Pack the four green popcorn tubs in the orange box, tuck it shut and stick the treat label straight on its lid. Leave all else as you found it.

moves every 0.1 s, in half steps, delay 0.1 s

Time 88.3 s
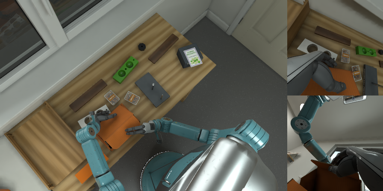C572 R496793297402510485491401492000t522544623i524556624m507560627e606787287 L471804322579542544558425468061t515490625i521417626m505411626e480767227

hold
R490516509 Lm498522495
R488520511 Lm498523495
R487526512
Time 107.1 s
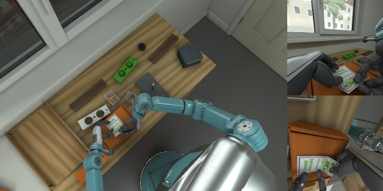C572 R486805300416534457551577461000t517542624i523552625m504552625e584771320 L470807306552570549551521417024t517473624i521434626m505434625e472768192

L503508500
hold
Lt496500500m499500501
hold
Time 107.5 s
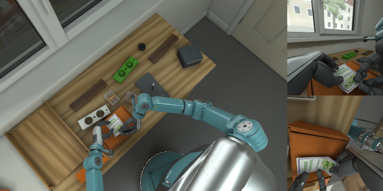C572 R486805300416534457551577461000t517542624i523552625m504552625e584771320 L470807306552570549551521417024t518472624i521434626m504434625e472768193

Rt500513495i497490496m500496498 Lt495501500
R500496500t500504499i499497499m500498500 L500510500
Rt500499500i501500500m500501500 L500514500t495501500
R501494499t500499500i501501500 L501514499
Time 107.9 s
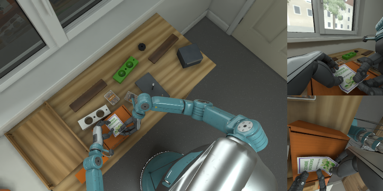C572 R486805300416534457551577461000t517541625i523553625m504552626e584771320 L470807306552570550551522417024t517473624i521434626m504435625e472768193

R501494501t500498499i500501499m500502499 Lt494500500
R501496501t500497500i500501499m500502500 Lm500498501
R503496500t500494500i500504499m500507500
R507498496t499492500i500507499m500508500 Lt493501500
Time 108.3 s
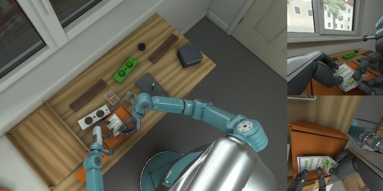C572 R486804300416534457551577461003t517538624i524558626m504555625e584771320 L470807306552570550551522417023t517473624i521434626m504435625e472768193

R513500491i497506499 Lt493501500m500498501
R521500481t499496500i496503499
R530500473 Lt493501500m499497501
R541500468i497499499
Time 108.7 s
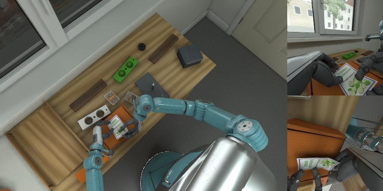C572 R489803297416533457550577461018t516532624i522566625m504562625e586772320 L470807306552569550551522417022t516471624i521434626m505434625e472768193

R555496471t499500500 L501510499
R573490493i498500500 L501496499t493503500
R584484524 L502484496m500499500
R587478548i499500501 L512480486m500501500
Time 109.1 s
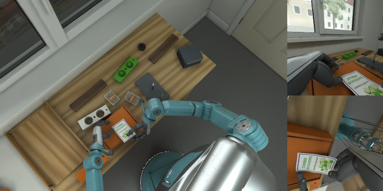C572 R501801294416534458551577461017t515531624i519565624m504562625e596775321 L471806306552570549551521416025t512472625i521434626m504432626e472768192

R588476558i500499501e582486528 L524488473t502500500
R584472562 L530500465t505499500
R578474559i501499500 L528506469t505499500
R559478547i501499500 L518516481
